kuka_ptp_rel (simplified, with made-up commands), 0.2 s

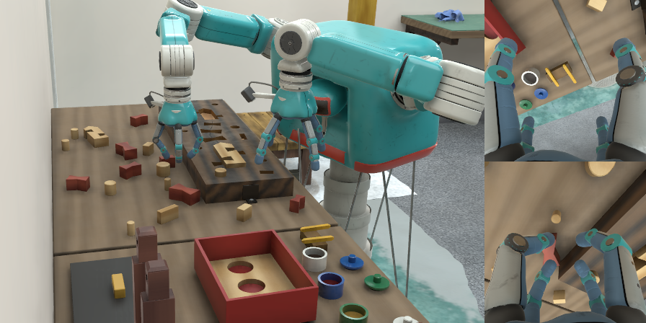R joints 109 26 -92 74 -70 79 92, 500 -30 91, -1 0 -100, -90 43 1, 38, tips 0 -26 123, 26 0 123, 0 26 123, -25 0 123. L joints 84 76 -55 113 -75 101 -31, 419 282 182, 0 0 -100, 0 -100 0, 126, tips 0 73 123, 73 0 123, 0 -73 123, -73 0 123. Torso joints 318. Base. Camera 1116 1192 599, -51 -78 -36, -85 53 3

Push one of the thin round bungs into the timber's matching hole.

R: PTP_REL {A1 -1.36, A2 0.38, A3 -0.42, A4 -2.46, A5 -0.54, A6 -0.03, A7 -3.01}
R: GRIP(38.3)
